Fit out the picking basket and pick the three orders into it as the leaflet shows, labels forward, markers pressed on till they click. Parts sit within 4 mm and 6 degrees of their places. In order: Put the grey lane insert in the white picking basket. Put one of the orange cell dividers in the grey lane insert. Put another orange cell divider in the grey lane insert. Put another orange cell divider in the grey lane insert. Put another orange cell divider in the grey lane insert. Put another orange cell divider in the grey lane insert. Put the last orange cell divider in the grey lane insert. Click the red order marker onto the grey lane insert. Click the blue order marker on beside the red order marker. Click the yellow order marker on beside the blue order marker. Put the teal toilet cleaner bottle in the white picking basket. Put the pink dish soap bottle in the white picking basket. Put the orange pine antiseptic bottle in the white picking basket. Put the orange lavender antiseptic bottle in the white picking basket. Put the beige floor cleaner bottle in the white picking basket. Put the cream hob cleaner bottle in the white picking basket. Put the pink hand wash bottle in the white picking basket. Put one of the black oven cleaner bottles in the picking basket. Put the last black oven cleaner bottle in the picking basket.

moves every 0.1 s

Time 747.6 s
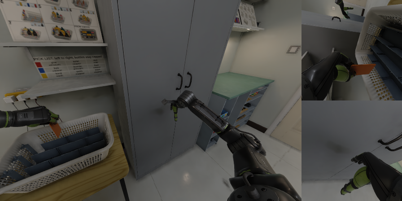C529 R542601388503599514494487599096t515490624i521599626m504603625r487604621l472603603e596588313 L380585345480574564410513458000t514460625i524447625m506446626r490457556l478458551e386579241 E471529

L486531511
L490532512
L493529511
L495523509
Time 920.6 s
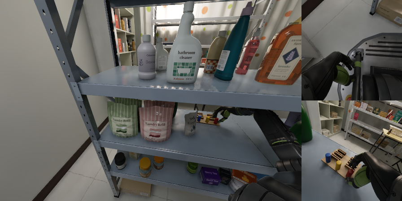C529 R616610386466594509501491600036t515522625i524572625m507572625r490540566l479539559e616585287 L458741213557582497573448457017t515470624i523438625m506437625r490459566l479461560e462627163 E471529

R499509502
R499507500
hold
hold
Rt500507500i500495500m500495500
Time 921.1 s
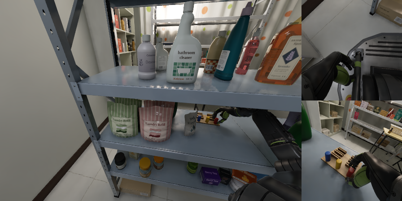C529 R616612387466594508501492600035t515522625i524572625m507572625r490540566l479539559e616586287 L458741213557582497573448457017t515470624i523438625m506437625r490459566l479461560e462627163 E471529

Rt500513500i500489500m500489500
Rt500513500i500489500m500488500
Rt500505500i500489500m500489500
Rt500500499i500495500m499500500
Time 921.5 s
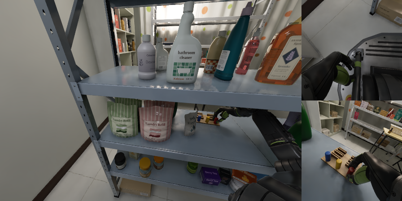C529 R616612387466593508501492600016t515531625i524561626m507562626r490540566l479539559e616586287 L458741213557582497573448457017t515470624i523438625m506437625r490459566l479461560e462627163 E471529

Rt501508497i499499499m499498498
Rt502519494i499498498m499495497r500501498l500500498
Rt503525492i498493497m500490496r500500497l501500497
Rt501518495i499493498m500491497r500500497
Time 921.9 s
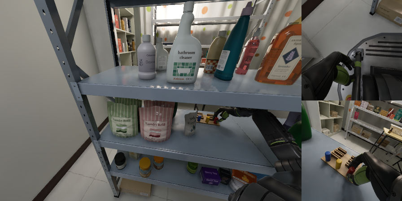C529 R616613387466594508501492600013t516534624i524561625m506563625r490540564l479539558e616586287 L458741213557582497573448457017t515470624i523438625m506437625r490459566l479461560e462627163 E471529

Rt501516495i499492497r500500497l501501497
Rm500490496r500500497
Rr500500497l500500498
R499498501i498493498r500500497l500500498
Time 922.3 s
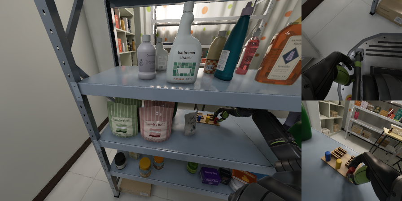C529 R616613387466594508501492600013t516534624i524560625m507563625r490540561l479540555e616586287 L458741213557582497573448457017t515470624i523438625m506437625r490459566l479461560e462627163 E471529

R499492501e502494500
R498487500r500501497l500501498
R497488496502500499500
R498491493504501499500
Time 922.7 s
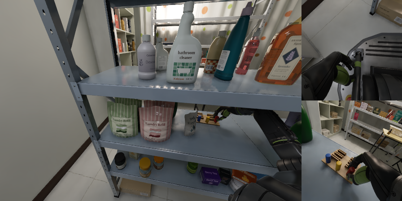C529 R616609386466594510501490600013t516534624i524561625m507563625r490541557l479540552e617585287 L458741213557582497573448457017t515470624i523438625m506437625r490459566l479461560e462627163 E471529

R498495489507501500500t500516495r499501499l500501499
R497496486508500500500
R495498480507499500500t500517494i499492497r500501499l500501499
R494498473506500500500r500501499
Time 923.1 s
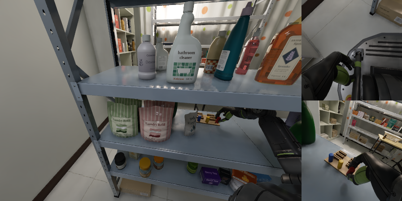C529 R615607380466592520502480598013t515534624i524560625m507563625r490542557l478542551e616594278 L458741213557582497573448457017t515470624i523438625m506437625r490459566l479461560e462627163 E471529

R493499463503500500500t501519493m499489495r500502499
R491498456t501521492i498491497m499488495
R489499453t502523491i498490497m499487494
R489499451
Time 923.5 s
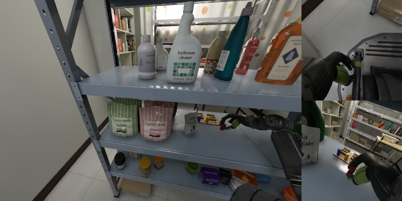C529 R612607361467591523502476597013t515534624i524560625m506562625r490543556l478542551e613604263 L458741213557582497573448457017t515470624i523438625m506437625r490459566l479461560e462627163 E471529

R489499450e490514459
R489499450e489512458
R489499450
R489499450
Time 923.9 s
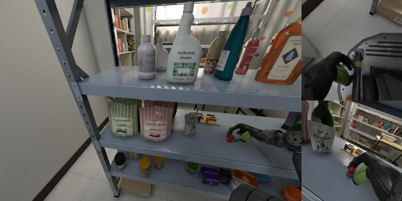C529 R608607339467591523502476597012t515534624i524560625m506562625r490543556l478542551e608610245 L458741213557582497573448457017t515470624i523438625m506437625r490459566l479461560e463627163 E471529

R490499451
R491499451500499501500
R495496450500497501500
R502493452499494501500
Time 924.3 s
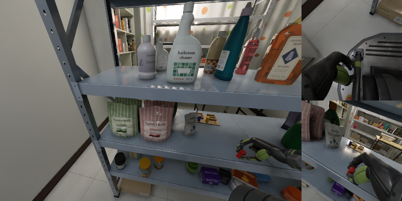C529 R605606317467591523501476597012t515534624i524560625m506562625r490543556l478542551e599613228 L458741213557582497573448457017t515470624i523438625m506437625r490459566l479461560e463627163 E471529

R514487458499490501500
R524483464499486501500
R524485472499483501500
R515491479499482501500
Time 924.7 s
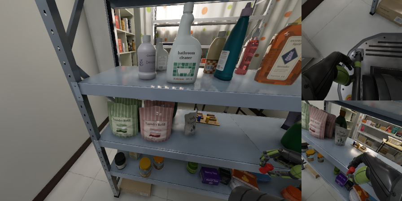C529 R613600300463591516483477596012t515534624i524560625m506562625r490543556l478542551e602607223 L458741213557582497573448457017t515470624i523438625m506437625r490459566l479461560e463627164 E471529

R494505487500483501500
R472519495500485500500
R461526500499488500500
R458527503499490500500
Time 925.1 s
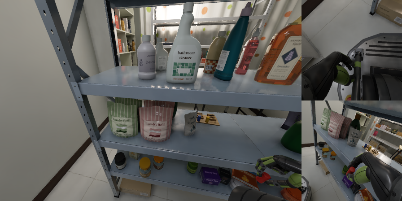C529 R605607296460591507462477590012t515534624i524560625m506562625r490543556l478542551e599610223 L458741213557582497573448457017t515470624i523438625m506437625r490459566l479461560e463627164 E471529

R458528504500491500500
R458528503500490500500e479513492
R458528503500490500500e482506488
R458528503500491500500e481508491
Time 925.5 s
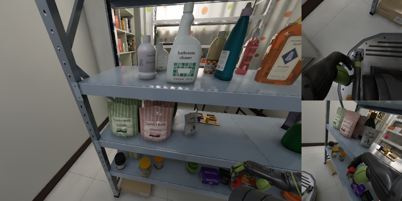C529 R586620297459591500449477583012t515534624i524560625m506562625r490543556l478542551e590616220 L458741213557582497573448457017t515470624i523438625m506437625r490459566l479461560e463627164 E471529

R458528503500491500500
R460526503500491500500
R467521503500493500500
R475516502500495500500e491503495
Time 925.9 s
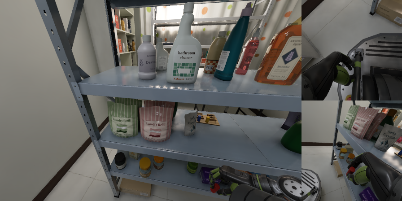C529 R570632298460591495439477576012t515534624i524560625m506562625r490543556l478542551e583621219 L458741213557582497573448457017t515470624i523438625m506437625r490459566l479461560e463627164 E471529

R487508501e498498495
hold
hold
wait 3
R500500501
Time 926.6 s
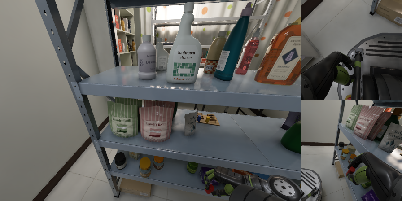C529 R567634298460591494438477575012t515534624i524560625m506562625r490543556l478542551e582620218 L458741213557582497573448457017t515470624i523438625m506437625r490459566l479461560e463627164 E471529

Rt501522491i498490496
hold
hold
B500498499
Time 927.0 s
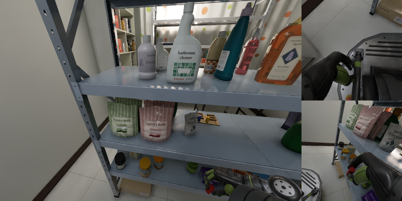C529 R567634298459591494438477575012t515534624i524560625m506562625r490543556l478542551e582620218 L458741213557582497573448457017t515470624i523438625m506437625r490459566l479461560e463627164 E471529

B499494495
B499488489
B498481482
B497475476
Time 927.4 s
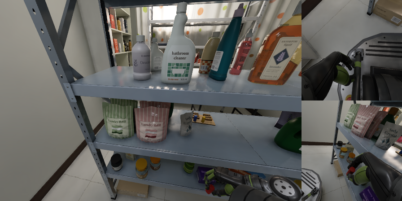C529 R567634298460591494438477575012t515534624i524560625m506562625r490543556l478542551e583620219 L459742213557582497573447457017t515470624i523438625m506437625r490459566l479461560e464627164 E471529

B496469471
B495463466
B494458461
B494453456
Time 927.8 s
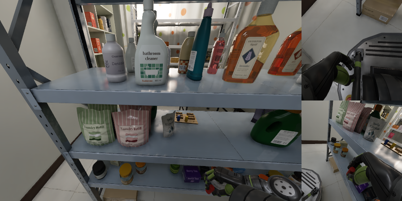C529 R567634298460591494438477575012t515534624i524560625m506562625r490543556l478542551e583620218 L459742213557582497573447457017t515470624i523438625m506437625r490459566l479461560e463627164 E471529

B493448452
B492444449
B491441445
B491438442
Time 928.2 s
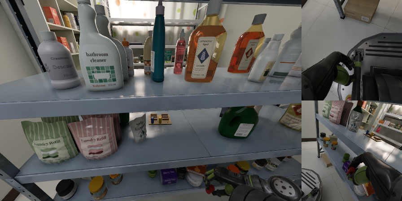C529 R567634298460591494438477575012t515534624i524560625m506562625r490543556l478542551e582620218 L459741213557582497573447457017t515470624i523438625m506437625r490459566l479461560e463627163 E471529

B490435440
B489432437
B489431436
B489431436
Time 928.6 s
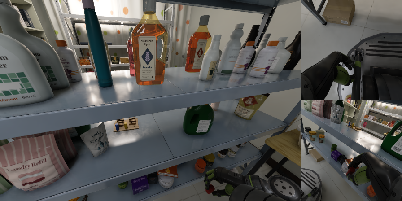C529 R567634298460591494438477575012t515534624i524560625m506562625r490543556l478542551e582620218 L459741213557582497573448457017t515470624i523438625m506437625r490459566l479461560e463627163 E471529

B489431436
B489431435
B490432436
B490434438
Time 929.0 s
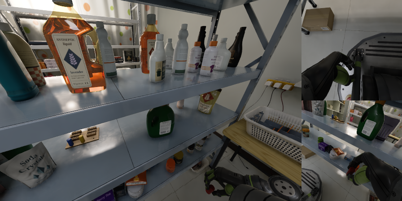C529 R567634298459591494438477575012t515534624i524560625m506562625r490543556l478542551e582620218 L458741213557582497573448457017t515470624i523438625m506437625r490459566l479461560e463627163 E471529

B490435440
B491438443
B492442447
B492446450
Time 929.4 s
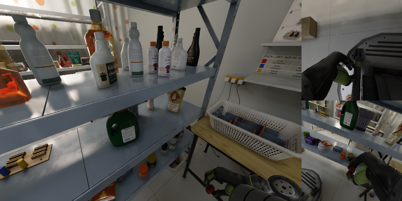C529 R567634298459591494438477575012t515534624i524560625m506562625r490543556l478542551e582620218 L458741213557582497573448457017t515470624i523438625m506437625r490459566l479461560e462627163 E471529

B492450453
B493454457
B495460463
B496465468
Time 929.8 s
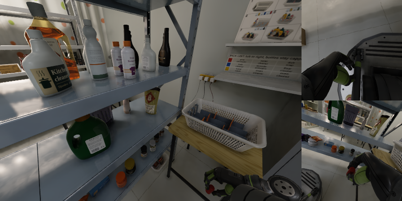C529 R567634298459591494438477575012t515534624i524560625m506562625r490543556l478542551e581620218 L458741213557582497573448457017t515470624i523438625m506437625r490459566l479461560e462627163 E471529

B497471473
B497477479
B498484485
B499490490
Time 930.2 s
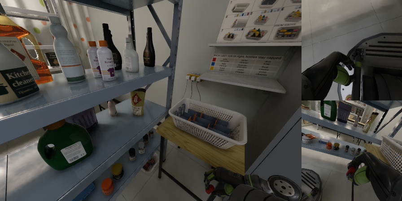C529 R566634298459591494438477575012t515534624i524560625m506562625r490543556l478542551e581620218 L458741213557582497573448457017t515470624i523438625m506437625r490459566l479461560e462627163 E471529

hold
hold
hold
hold
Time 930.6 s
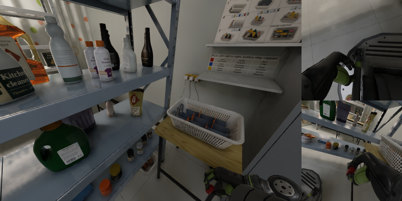C529 R567634298460591494438477575012t515534624i524560625m506562625r490543556l478542551e582620218 L458742213557582497573448457017t515470624i523438625m506437625r490459566l479461560e463627164 E471529

hold
hold
Re489509506
Re479519515
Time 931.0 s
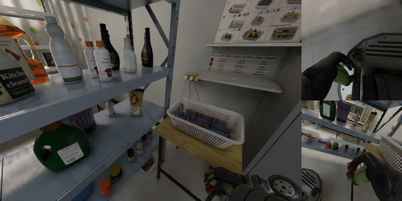C529 R567634298460591494438477575012t515534624i524560625m506562625r490543556l478542551e580622220 L458742213557582497573448457017t515470624i523438625m506437625r490459566l479461560e463627164 E471529

Re476521519
Re477520521
R499499500e478518522
R498499500e479516523
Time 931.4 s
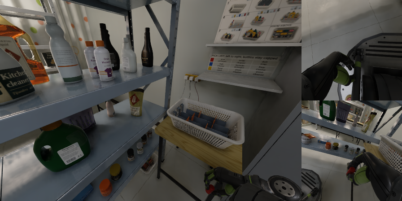C529 R567634298460591495438477575012t515534624i524560625m506562625r490543556l478542551e570631229 L458741213557582497573448457017t515470624i523438625m506437625r490459566l479461560e463627164 E471529

Re486510517
hold
hold
R498491513e516496503
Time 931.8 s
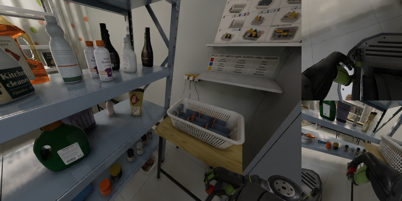C529 R567634298460591495438477575012t515534624i524560625m506562625r490543556l478542551e566633233 L458741213557582497573448457017t515470624i523438625m506437625r490459566l479461560e463627163 E471529

R497482528499502500500e534491507
R497476538499503500500e546486512
R496473543500503500500e553481518
R495471545500503499500e549481528
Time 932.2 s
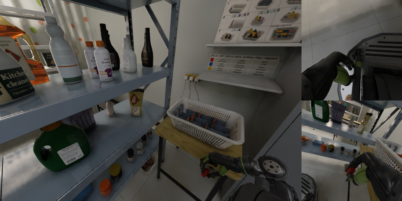C529 R566625313460591495440478577012t515534624i524560625m506562625r490543556l478542551e585628239 L458742213557582497573448457017t515470624i523438625m506437625r490459566l479461560e463627164 E471529

R495470545500504500500e536485540
R494469547501504500500e525488548
R494469547500504500500
R494470545500503500500
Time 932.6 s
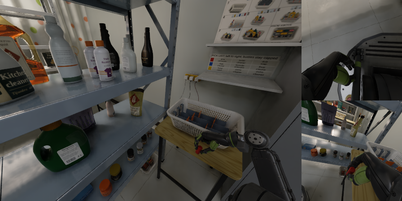C529 R563612332460592496444479580012t515534624i524560625m506562625r490543556l478542551e599621260 L458741213557582497573448457017t515470624i523438625m506437625r490459566l479461560e463627163 E471529

R495470545500503499500
R495470545500504499500t501522492m499486493
R494470545501504500500
R494470545501503500500 L499500500
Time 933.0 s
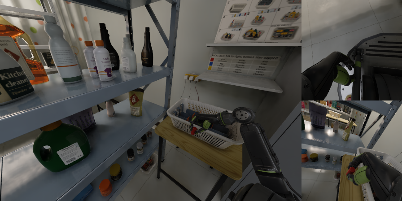C529 R561599352460592497447480582012t515533624i524559625m506562625r490543556l478542551e605609280 L458741213557582497573448457017t515470624i523438625m506437625r490459566l479461560e463627163 E471529

R495470546500504499500e504469541
R495472547500506499500
R495475547500508500500
R498482544500513499500
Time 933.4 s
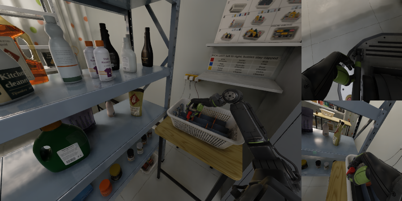C529 R560587372461592499454482587012t515533624i524559625m506562624r490543556l478542551e608593296 L458742213557582497573448457017t515470624i523438625m506437625r490459566l479461560e463627163 E471529

R500490541501517499500
R500496536501519499500
R501500531500519499500
R500502530500519499500
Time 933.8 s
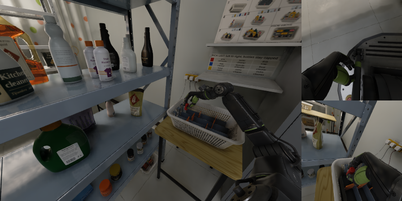C529 R561585388464593508478483596012t515533624i524559625m506562624r490543556l478542551e609583302 L458742213557582497573448457017t515470624i523438625m506437625r490459566l479461560e463627163 E471529

R500502530500519499500
R500502529500519499500
R500502529500519499500
R499503529500519499500
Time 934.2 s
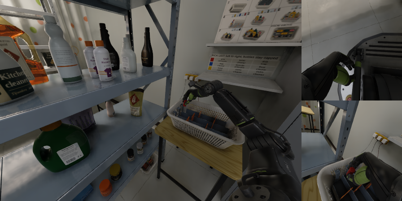C529 R562586402469593517506484599012t515533624i524559625m506562624r490543556l478542551e605579308 L458742212557582497573448457017t515470624i523438625m506437625r490459566l479461560e463627163 E471529

R499503529500519499500
R499502529499519499500
R499502529499519498500m500487495
R498502529500518498500
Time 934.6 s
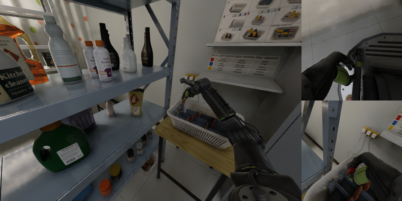C529 R563587414476594524534485593012t515533624i524559625m506562625r490543556l478542551e593581318 L458741212557582497573448457017t515470624i523438625m506437625r490459566l479461560e463627163 E471529

R499503530500518498500
R501507531500518499500
R503512532500516499500
R507518529500512498500
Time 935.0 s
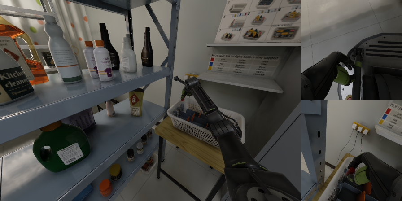C529 R566590428483594528557486581012t515533624i524559625m507562625r490543556l478542551e578579327 L458742212557582497573448457017t515470624i523438625m506437625r490459566l479461560e463627163 E471529

R510522525500507498500
R510523520500503499500
R508520515
R504512508
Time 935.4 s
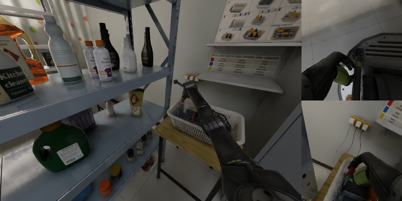C529 R571599438486595529562485577012t515533624i524559625m507562625r490543556l478542551e570576330 L458741212557582497573448457017t515470624i523438625m506437625r490459566l479461560e463627163 E471529

hold
hold
R498499500
hold
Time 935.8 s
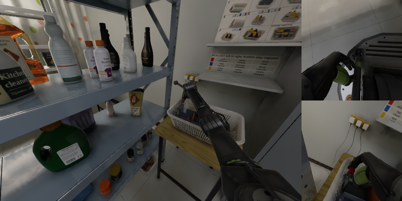C529 R571600438487595529562485577012t514533624i524559625m507562625r490543556l478542551e570576331 L458741212557582497573448457017t515470624i523438625m506437625r490459566l479461560e463627163 E471529

hold
hold
hold
R498499499
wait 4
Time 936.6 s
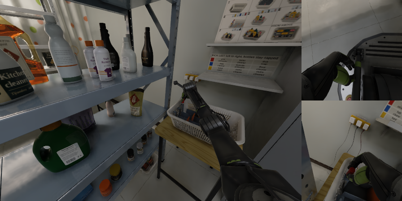C529 R571600438487595529562485577012t514533624i524559625m507562625r490543556l478542551e570576331 L458741212557582497573448457017t515470624i523438625m506437625r490459566l479461560e463627163 E471529

R499499499499500501500
R499498499498500502500
hold
R499499499499500502500
